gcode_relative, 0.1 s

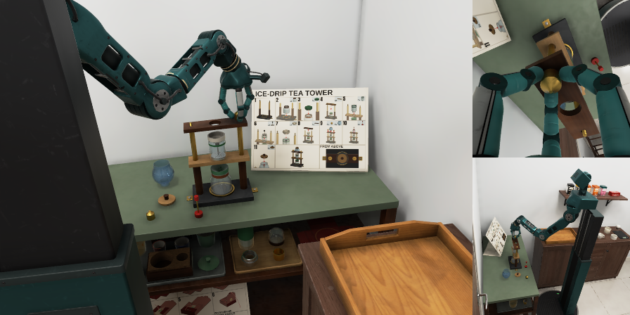R 472 -358 287, 0 -1 -100, -58 82 -1, 24, tips 0 -20 152, 18 10 152, -18 10 153. Base. Camera -653 -285 743, 88 -4 -47, -9 -99 -7

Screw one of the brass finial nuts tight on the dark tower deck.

G91 G1 X0.0 Y0.0 Z0.0 A0.0 B-0.1 C-5.3 S7.1
M100 (thumb) 0.0 -5.3 0.1
M100 (index) -0.9 0.5 0.0
M100 (middle) 1.9 -0.5 0.0
